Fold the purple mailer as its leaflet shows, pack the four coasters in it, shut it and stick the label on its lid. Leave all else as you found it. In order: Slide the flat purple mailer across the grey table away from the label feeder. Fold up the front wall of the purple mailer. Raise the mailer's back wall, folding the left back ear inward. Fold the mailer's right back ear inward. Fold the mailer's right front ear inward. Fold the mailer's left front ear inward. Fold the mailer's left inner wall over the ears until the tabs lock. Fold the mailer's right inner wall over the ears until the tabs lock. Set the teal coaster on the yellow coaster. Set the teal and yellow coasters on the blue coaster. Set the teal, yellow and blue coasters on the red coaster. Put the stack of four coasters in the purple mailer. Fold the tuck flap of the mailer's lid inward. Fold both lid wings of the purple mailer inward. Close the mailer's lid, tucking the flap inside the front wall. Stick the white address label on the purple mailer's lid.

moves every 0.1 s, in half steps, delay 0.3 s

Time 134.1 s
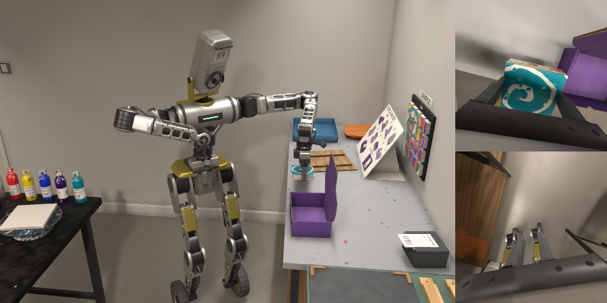C523 R471698619500600500409500459026e403620610 L579711664500600500488500401095e595645733

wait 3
L501496503
hold
L500496500
hold
L498496487
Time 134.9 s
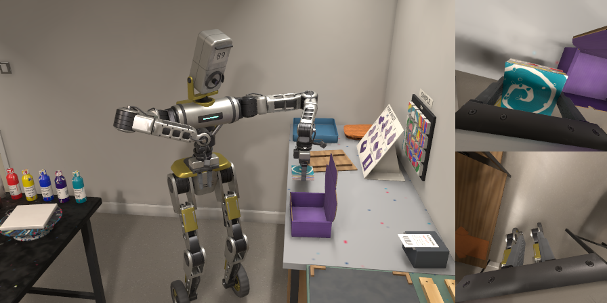C523 R471698619500600500409500459026e403620610 L579711664500600500488500401095e595645734

L492498444e505488438
L485498400e502480394
L483500388e493482382
L486500394
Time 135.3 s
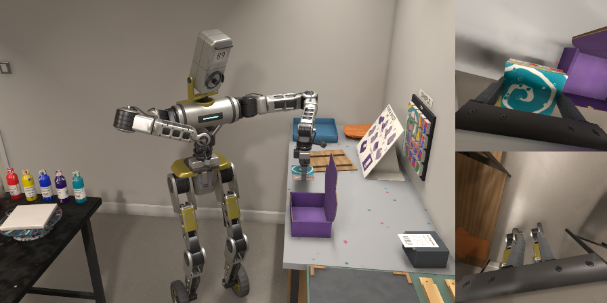C523 R471698619500600500409500459026e403620610 L579711662500600500488500401095e596644728

L491500406498498499500
L494502413
L497504419
L498510429
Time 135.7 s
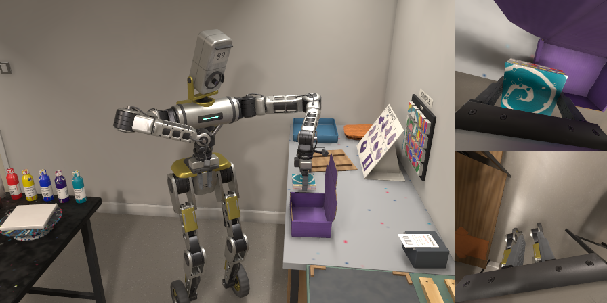C523 R471698619500600500409500459026e403620610 L575712638500600501488501401095e593642704

L503524437
L507544446
L507568465e477530461
L506580482e482534475
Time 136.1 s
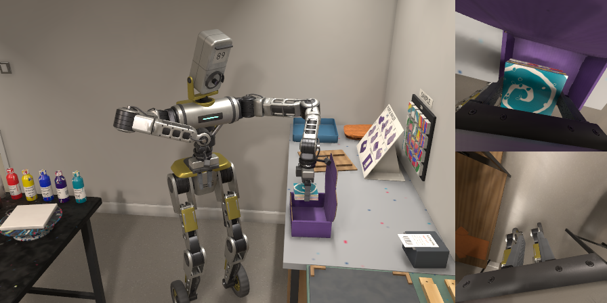C523 R471698619500600500409500459026e403620610 L575714621500600501488501401095e587644688

L503574495e488534486
L502558501
L501538503
L500520500
